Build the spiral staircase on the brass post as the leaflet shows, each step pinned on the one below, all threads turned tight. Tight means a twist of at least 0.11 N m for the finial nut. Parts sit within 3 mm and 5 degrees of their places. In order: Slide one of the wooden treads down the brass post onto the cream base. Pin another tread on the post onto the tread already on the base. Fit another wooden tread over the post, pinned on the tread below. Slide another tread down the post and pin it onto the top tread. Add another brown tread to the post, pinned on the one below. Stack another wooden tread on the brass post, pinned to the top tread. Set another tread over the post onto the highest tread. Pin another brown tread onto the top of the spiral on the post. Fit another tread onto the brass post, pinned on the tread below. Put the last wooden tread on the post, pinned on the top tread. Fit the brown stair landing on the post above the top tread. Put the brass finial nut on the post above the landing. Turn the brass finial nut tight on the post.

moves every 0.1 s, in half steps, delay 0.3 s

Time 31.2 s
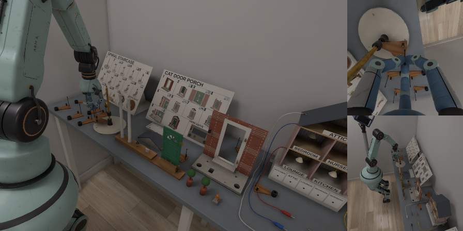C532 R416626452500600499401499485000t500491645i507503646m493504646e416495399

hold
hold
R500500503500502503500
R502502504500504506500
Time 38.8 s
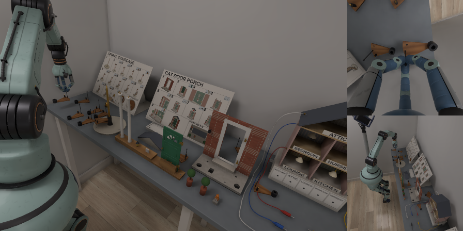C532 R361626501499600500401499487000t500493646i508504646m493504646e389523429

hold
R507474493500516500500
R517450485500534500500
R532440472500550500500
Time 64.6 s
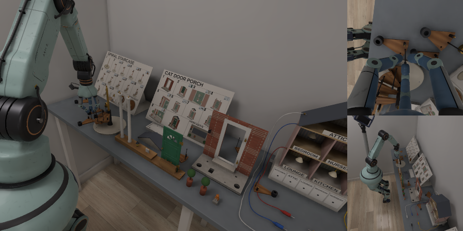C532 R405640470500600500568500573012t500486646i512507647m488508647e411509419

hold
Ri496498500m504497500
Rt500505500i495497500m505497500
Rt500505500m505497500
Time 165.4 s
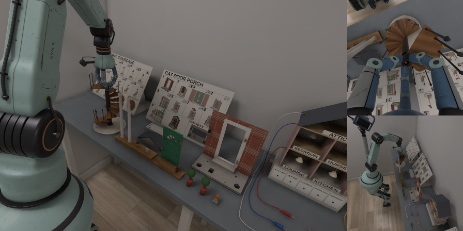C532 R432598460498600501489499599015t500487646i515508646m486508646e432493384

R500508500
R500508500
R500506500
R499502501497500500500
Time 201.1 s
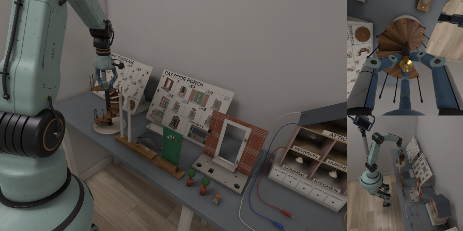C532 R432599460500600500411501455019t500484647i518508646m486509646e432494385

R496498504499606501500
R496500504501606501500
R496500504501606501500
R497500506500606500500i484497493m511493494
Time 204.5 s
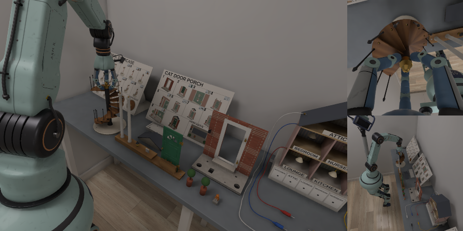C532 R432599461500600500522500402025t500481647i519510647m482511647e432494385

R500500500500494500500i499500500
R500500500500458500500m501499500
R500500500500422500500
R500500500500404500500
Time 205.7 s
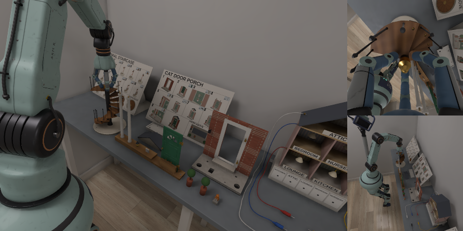C532 R432599461500600501600500506032t500476647i521512647m479512647e432494385

R500500500500400500500
R500500500499400499500
R500500500499402499500
R500500500500402500500
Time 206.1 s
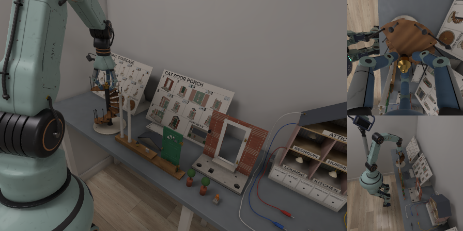C532 R432599461500600501569500572032t500476647i521512647m479512647e432494385

R500500500500408500500t500505500i496497500m505498500
R500500500500442500500
R500500500500480500500t500505500i496497500m505498500
Rt500499500i495498500m505497500
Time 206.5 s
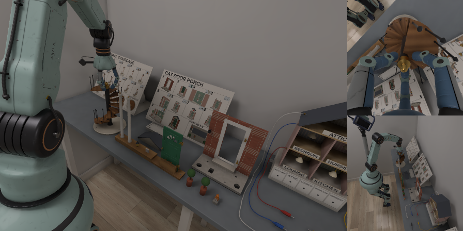C532 R432599461500600501512499599032t500476647i521512647m479512647e432494385

R501500501t500499500i495498500m504497500
Ri495498500m500499500
Rt500505498i495498497m504497497
Rt500510496i490495494m510494494
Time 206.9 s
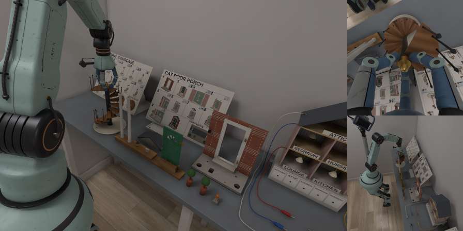C532 R432599461500600501495499600022t500478647i516509647m485509647e432494385

R500500500500506500500t500512495i488494493m513493493
R502500504500540500500t500510496
R503500506500578500500
R503498506500596500500t500511496i487494493
R504500504500600500500t500513494i485494492m512492493
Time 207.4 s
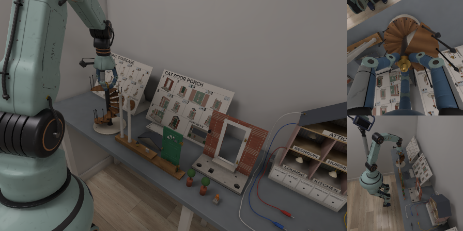C532 R432599461500600501500499600019t500480646i515508646m486509646e432494385

R503500503501598501500t500515493i484494491m513491492
R503500503501600501500i483494491m513491492
R503500500500600500500t500516493i484495492m512489492
R503498500501600499500t500515493i484498493m510486492
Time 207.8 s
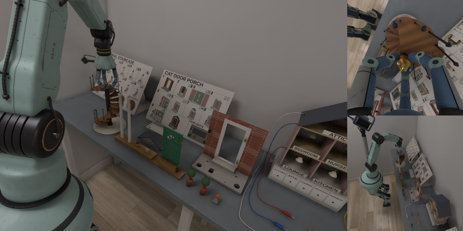C532 R433599461500600500564500577019t500479647i515506646m488509646e432495386

R501498499501600499500
R501498499500600500500
R501498499500600500500i484499493m509484492
R501498499500600500500
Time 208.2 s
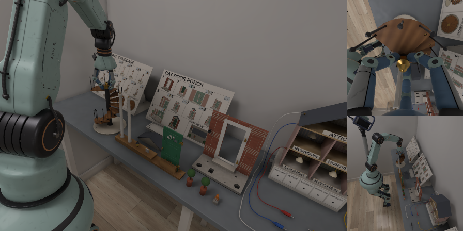C532 R433599460500600500599500514018t500479647i514505645m489511646e432494385

R499498499501600499500m508482492
R497498500501600499500
R496498502500600500500t500515493i484501493m507479491
R493498504500592500500
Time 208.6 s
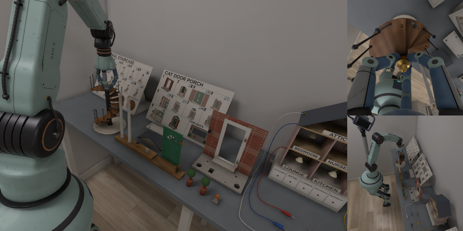C532 R433599460500600500583500444018t500479647i514504645m489512646e432494385

R493500504500560500500i485502494m506477491
hold
Rt501513494i486504495m505475491
hold
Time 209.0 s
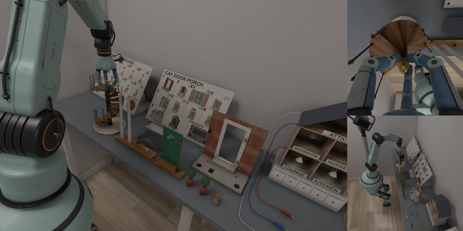C532 R433599460500600500529500404017t500482645i513504645m491516645e432494385

Rt501510496i490499496m506482494
Rt500503499i496501499m502495499
Rt500499500i501500500m499500500
Rt500496500i502502500m496501500
Rt500495500i502503499m494500500
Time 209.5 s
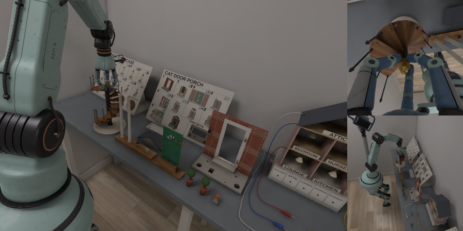C532 R433599460500600500525500403017t500483646i513504645m493517645e432494385

Ri501502499
Rt500499500i500502499
hold
R500500500500494500500
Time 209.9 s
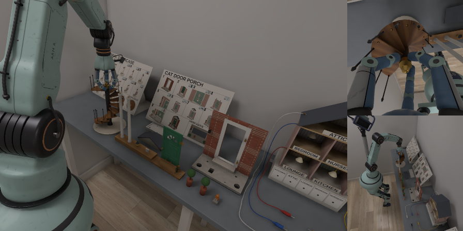C532 R432599461500600500525500403025t500479646i518506645m489519645e432494385

R500500500500460500500
R500500500500424500500i498501500
R500500500500408500500
R500500500500404500500i499499500
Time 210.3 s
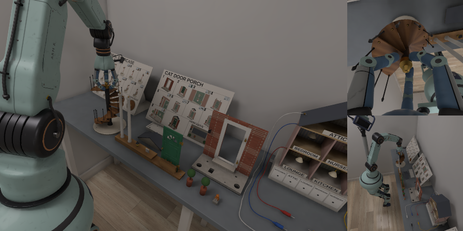C532 R432599461500600500530500405026t500478646i518507645m488519645e432494385

R500500500500404500500
R500500500500410500500t500503501i498500502m498490502
R500500500500444500500
Rt500503501i497500501m499491501
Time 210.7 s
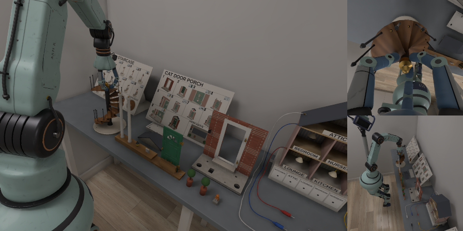C532 R432599461500600500583500445026t500478646i517508645m488519645e432494385

Rt500505500i495498500m497497499
R499500501500500500500t500501499i498500499m502495498
Rt500506497i492496496m509491495
Rt500509495i487493493m516488492
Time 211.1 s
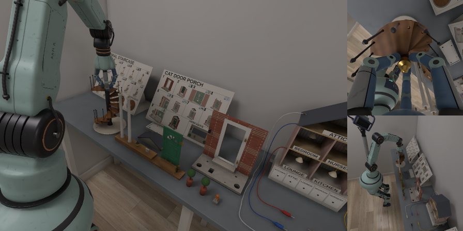C532 R432599461500600501597500476022t500481647i516508647m485513648e432494385

Rt500510495i487492492
Rt500511495i485492492m517488491
R501498499t500513494i484492490m518487489
R506498497500506500500i483492490m519486489
R506500497500540500500t500511495i486493492m516488491
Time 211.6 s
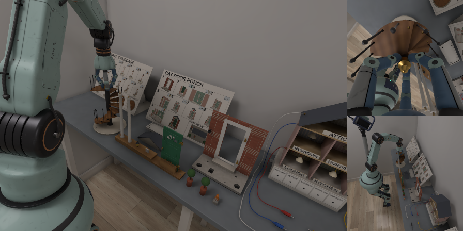C532 R432599461500600500597500476019t500482646i514507646m485512647e432494385

R503498497500576500500t500511496i488495494m513490493
R500498497500594500500t500513494i485495493m513488492
R500500497500598500500t500515493i482497491m512485491
R500498497500598500500t500516492i480498491m512483491
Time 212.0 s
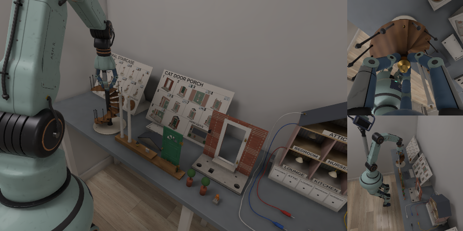C532 R433599460500600500586500450019t500481647i515504646m489513646e432494385

R497498497500592500500i481501492m510481491
R496498499500558500500i481504492m508478491
R493498502i482507493m506475491
R493496502500506500500
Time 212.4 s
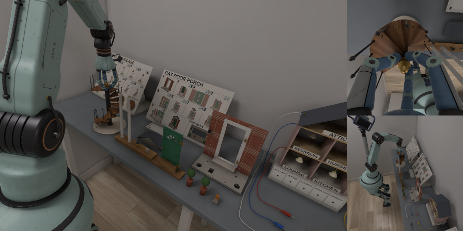C532 R433599460500600500541500409017t500482646i514499645m492516645e432494385

Ri482509494m505472491
Ri481510494
hold
Rt500510495i486505495m506479492
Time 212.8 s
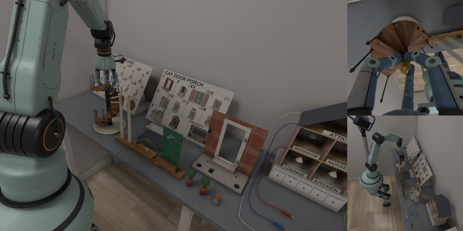C532 R433599461500600500525500403016t500484645i513499645m493518646e432494385

Rt500503498i496501498m503494498
Rt500499500i501500500m499500500
R494498500t500497500i502502500m496501500
Rt500495500i503503500m494501500
Rt500492501i506508501m490501501
Rt500496501i506512501m488496501
Rt500498501i505513501m491494501
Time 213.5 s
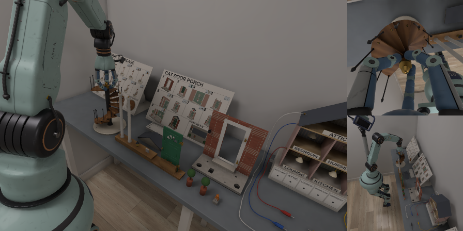C532 R432599461500600500525500403022t500482645i517498645m492520645e432494385

R500500500500494500500i501508501m495493501
R500500500500460500500i499503500
R500500500500424500500i498500500
R500500500500408500500
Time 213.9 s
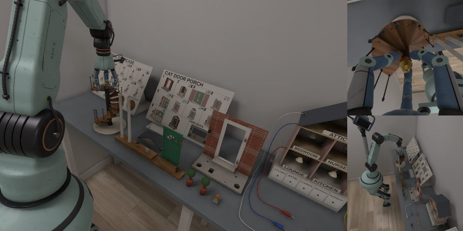C532 R432599461500600500524500403033t500476646i522509646m481517646e432494385

R500500500500404500500m500499500
R500500500500406500500
R500500500500412500500t500505500i497499501m505497500
R500500500500444500500
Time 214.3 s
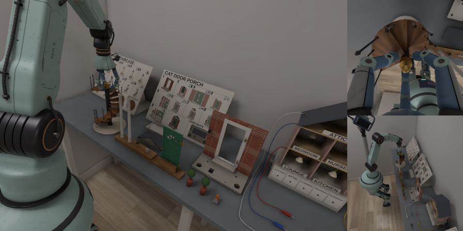C532 R432599461500600500572500431032t500476647i521512646m480513647e432494385

R500500500500480500500t500505500i496498501m505497500
Rt500505500i495497500m500499499
Rt500505500i495497500m500500499
Rt500500499i495497499
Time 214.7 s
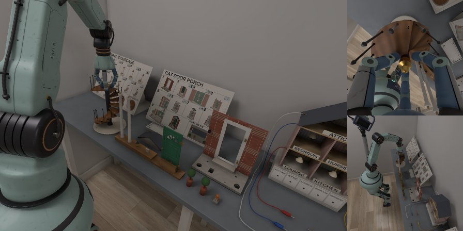C532 R432599461500600500597500474027t500480647i520511647m482511647e432494385

Rt500502499i498499499m503498499
Rt500507497i492495496m510494496
Rt500512495i487493493m515491493
hold
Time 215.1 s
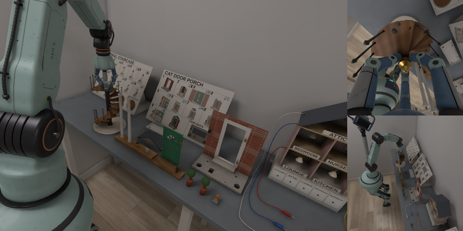C532 R432599461500600500597500475022t500482647i515509647m481511647e432494385

hold
R504498498
R507498498500506500500
R507500498500540500500t500512495i487493493m514493493
R504500496500576500500t500514494i486493492m516492492
R504498496500594500500t500516493i483493491m516490491
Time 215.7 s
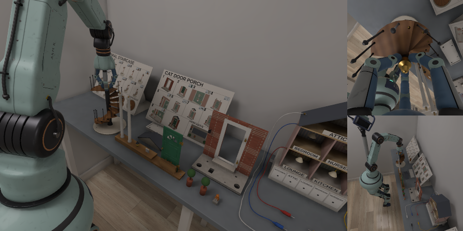C532 R432599461500600500596500474019t500483647i514508646m483509647e432494385

R503498497500596500500t500516492i481495490m514488491
R503498497500598500500i480498490m511486492
R498498496500592500500t500517491i481501491m510482491
R497498500500558500500t500516492i481504492m508479491
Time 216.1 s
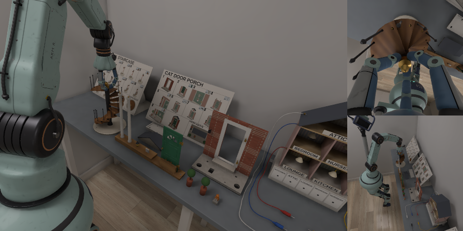C532 R433599460500600500563501422018t500483647i516502646m488513646e432494385

R497498503499524499500
Ri480505492m508476490
hold
Ri480506492m508475490
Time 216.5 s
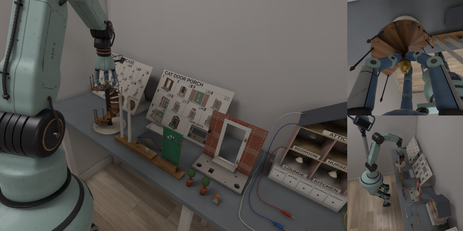C532 R433599460500600500524500403018t500484646i515501645m488515646e432494385

hold
hold
Rt501511494i485501494m510483492
Rt500504498i495501498m503494498
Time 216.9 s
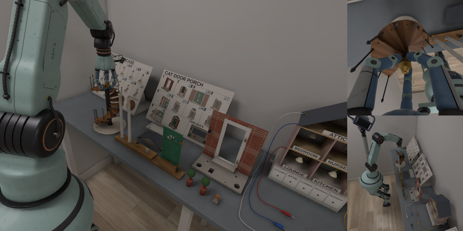C532 R433599461500600500524500403018t500484646i515503645m487515646e432494385

Rt500499500i501500500m499500500
Rt500497500i502502500m497501500
R497498500t500495500i503503500m495501500
Rt500493500i504507500m493500500
Ri504508500m493497500
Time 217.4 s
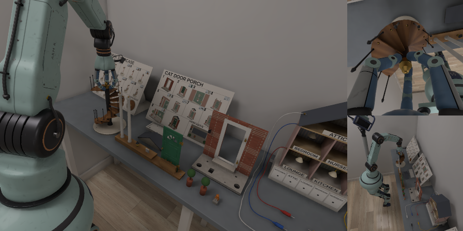C532 R432599461500600500524500403021t500483646i517503646m487517646e432494385

Rt500497500i502507500m497496500
R500500500500494500500
R500500500500460500500m500498500
R500500500500424500500
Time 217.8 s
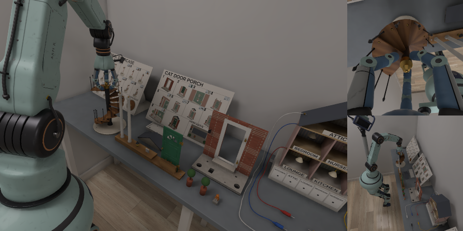C532 R432599461500600500524500403032t500476646i521510646m480515646e432494385

R500500500500406500500
R500500500500404500500
R500500500500404500500
R500500500500410500500t500504500i497498500m503498500
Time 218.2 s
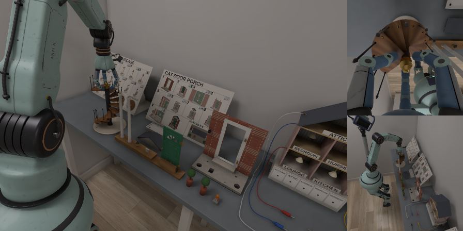C532 R432599461500600500551500414033t500476646i521512646m479513646e432494385

R500500500500444500500
R500500500500480500500t500504500
Rt500504500i497498500m503498500
Rt500504500i497498500m499500500
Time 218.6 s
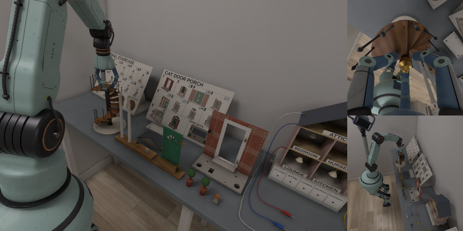C532 R432599461500600500596500472030t500478646i520512646m480512646e432494385

Rt500504500
Rt500499500i497498501
Rt500499500i497498501
Ri496498500
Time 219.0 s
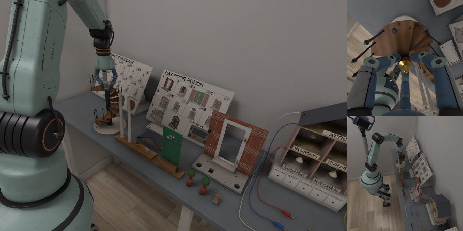C532 R432599461500600500597500476023t500482647i517510646m481511646e432494385

Rt500504499i497498498m504498499
Rt500508497i493496495m508495497
hold
R501500499t500508497i491495495m509495496
R504500498t500509496i489494494m510494495
R507500498500506500500m511494495
R506500497500540500500t500511494i487493493m512494494
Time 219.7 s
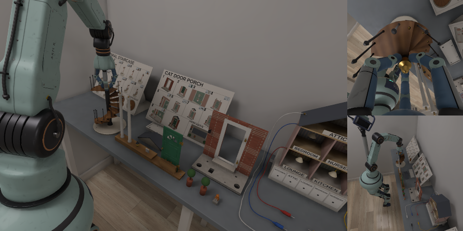C532 R432599461500600500597500475020t500483646i515508646m482510646e432494385

R504498496500576500500t500513493i486493492m514493493
R504498496500592500500t500515493i484494492m514492493
R503500497500596500500i482497492m511489493
R500498494500598500500i482500493m509487493
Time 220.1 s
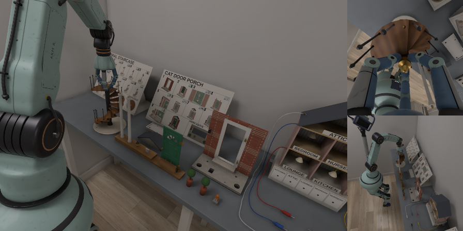C532 R432599460500600500586500449019t500482646i516505645m485511645e432494385

R498498496500592500500i482503493m508483493
R497498497500558500500t500515493i482506494m506480493
R494498500i482509494m506478492
R496498502500506500500
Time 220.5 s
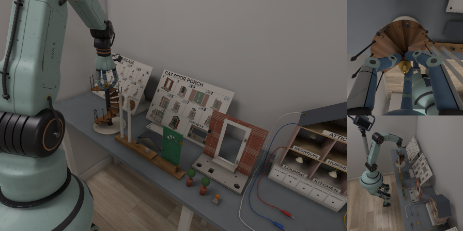C532 R433599461500600501540501409018t500484646i515499644m488516645e432494385

Rt501513493i481510493m505476491
hold
hold
Rt500507497i490502497m505488496
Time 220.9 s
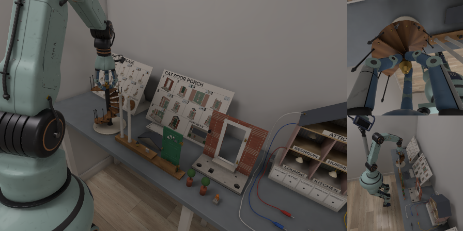C532 R433599461500600501525501403017t500485646i515500645m487516645e432494385

Rt500501500i500497500m501501500
Rt500498500i502498500m499502500
Rt500496499i503500499m497502500
Rt500496499i503501499m496502500
hold
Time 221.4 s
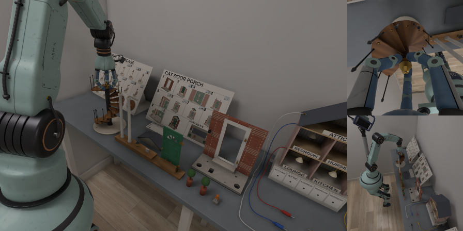C532 R433599461500600501524501403020t500484646i516502646m487517645e432494385

Rm501499500
Rt500498500i501502500
R500500500500478500500t500497501i501505501m499496501
R500500500500440500500i501507501m497496501
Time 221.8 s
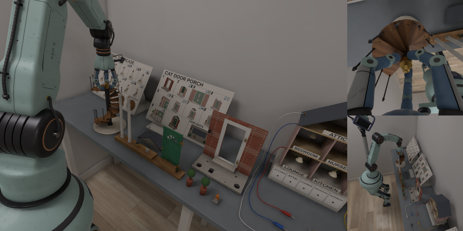C532 R432599461500600501524501403028t500480645i520503645m483519645e432494385

R500500500500414500500t500498501i501507501m496496501
R500500500500406500500
R500500500500406500500i500503501m498498500
R500500500500404500500
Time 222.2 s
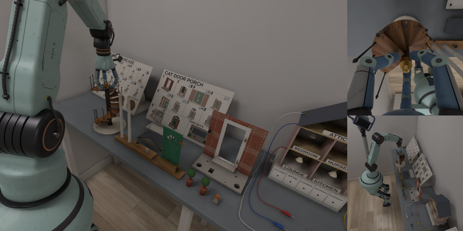C532 R432599461500600501559501419029t500477646i520509646m482514646e432494385

R500500500500424500500t500505500i496499500m503497500
R500500500500464500500i496498500
Rt500505500i496498500
R500500500500500500500t500505500i496498500m499500500
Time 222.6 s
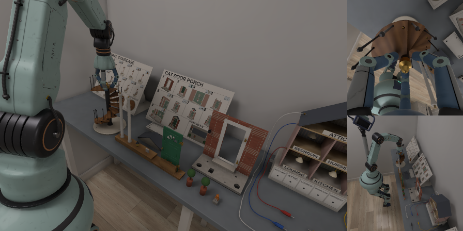C532 R432599461500600500594500467031t500477647i521512647m480512646e432494385

Rt500505500i496498500
Rt500499500i496498500
Rt500503499i498498499m504498499
Rt500508496i492495495m510494496
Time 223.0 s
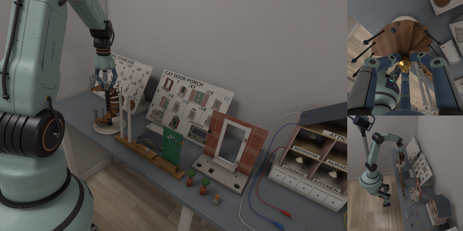C532 R432599461500600500597500475022t500483647i515509647m481511647e432494385

Rt500510496i491494495m511494496
Rt500510495i489494494m511493495
R503500500t500511495i489493494m512493494
R507500498t500510495
R507500498500520500500t500511495i489493494
R506500497500558500500t500513494i487493493m514493493
R504500496500588500500t500515493i485493492m515492492
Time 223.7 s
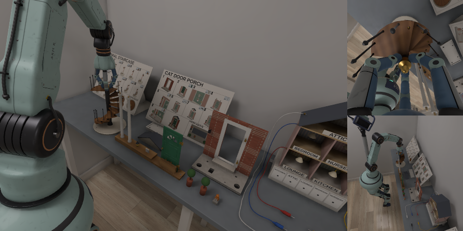C532 R432599461500600500597501475019t500483647i514508646m483509646e432494385

R503498497499596499500i483494491m513489492
R501498496499596499500t500516492i482497491m511486492
R498498496500600500500i482500492m509484492
R497498497500578500500i482503493m507481493
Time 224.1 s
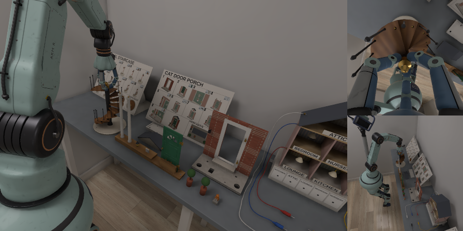C532 R433599460499600501576501435018t500483647i515503645m486513645e432494385

R497498500500538500500i482506493m506478492
R496498502i481509494m506476492
hold
Rt501514493i480510493m507475491
